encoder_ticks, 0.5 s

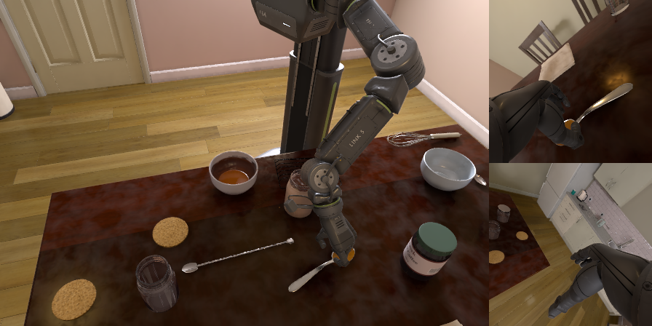R joints 143 -1 -127 58 -54 70 -133, 585 22 553, 0 0 -100, 100 0 0, 81, tips 13 -10 103, 18 89 104, 3 90 105, -11 90 102, -24 88 86. L joints 81 68 -121 71 56 -58 112, 463 611 50, 0 0 -100, -9 -100 0, 20, tips 13 -15 91, 14 -58 92, 5 -36 63, -8 -34 56, -18 -33 50. Torso joints 738. Camera 875 815 743, -44 -57 -69, -80 61 1
3680,2033,599,2704,1435,2842,532,81,13,-10,103,18,89,104,3,90,105,-11,90,102,-24,88,86,2974,2822,673,2854,2685,1393,3317,20,13,-15,91,14,-58,92,5,-36,63,-8,-34,56,-18,-33,50,738

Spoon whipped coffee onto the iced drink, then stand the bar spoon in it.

3680,2033,598,2705,1435,2841,532,81,13,-10,103,18,89,104,3,90,105,-11,90,102,-24,88,86,2970,2820,673,2849,2684,1398,3318,13,14,-21,91,14,-57,92,5,-37,62,-9,-34,56,-18,-33,50,738
